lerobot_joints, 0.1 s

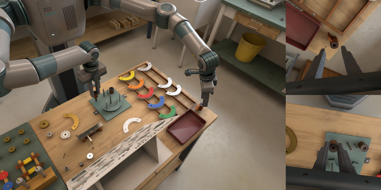R joints 94 24 -100 121 -92 81 -83, 468 -48 70, 0 0 -100, -1 100 0, 23. L joints 92 25 -102 43 -94 76 -115, 855 365 79, 19 18 -97, -70 72 0, 44. Torso joints 649. Base. Camera 1067 -339 821, -44 48 -76, 66 75 9
{"right_j1.pos": 93.6, "right_j2.pos": 23.7, "right_j3.pos": -99.7, "right_j4.pos": 121.5, "right_j5.pos": -91.7, "right_j6.pos": 81.3, "right_j7.pos": -82.9, "right_grip.pos": 18, "left_j1.pos": 91.5, "left_j2.pos": 24.7, "left_j3.pos": -102.1, "left_j4.pos": 43.3, "left_j5.pos": -94.4, "left_j6.pos": 75.9, "left_j7.pos": -115.4, "left_grip.pos": 34, "t1.pos": 648.5, "forward.pos": 0.0, "left.pos": 0.0, "turn_left.pos": 0.0}

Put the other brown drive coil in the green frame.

{"right_j1.pos": 93.3, "right_j2.pos": 23.7, "right_j3.pos": -99.9, "right_j4.pos": 121.4, "right_j5.pos": -92.0, "right_j6.pos": 81.2, "right_j7.pos": -83.0, "right_grip.pos": 12, "left_j1.pos": 91.5, "left_j2.pos": 24.7, "left_j3.pos": -102.1, "left_j4.pos": 43.3, "left_j5.pos": -94.4, "left_j6.pos": 75.9, "left_j7.pos": -115.3, "left_grip.pos": 34, "t1.pos": 648.5, "forward.pos": 0.0, "left.pos": 0.0, "turn_left.pos": 0.0}
